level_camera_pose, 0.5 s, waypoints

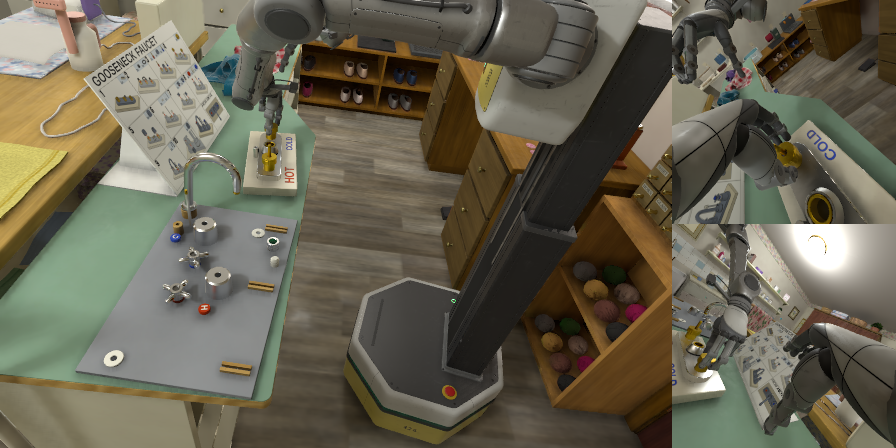R -131 448 1217, -40 79 -47, -52 -62 -59, 104, tips 9 -10 133, 25 112 135, 6 113 135, -11 113 131. L -109 558 1028, 0 100 0, -9 0 -100, 41, tips 14 -22 133, 26 -79 135, 6 -79 135, -12 -46 62. Base. Camera 1479, 8 66 75, 99 -12 0
R467612554460579453448438441104t500500500i500500500m500500500r500500500 L473639507500600500491500400041t500500500i500500500m500500500r500500500 B500500500

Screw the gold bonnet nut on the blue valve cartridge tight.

L473639508500600500572500431041t500500501m501500500r501502509
